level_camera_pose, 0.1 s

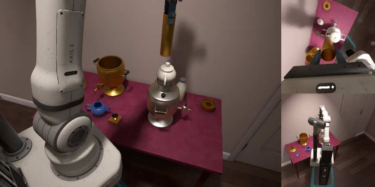R 108 259 682, 1 100 0, 13 0 -99, 46. Base. Camera 785, 1 69 73, 100 -1 0
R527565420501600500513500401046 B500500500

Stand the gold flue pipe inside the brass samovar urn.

R516569428501600500513500401035
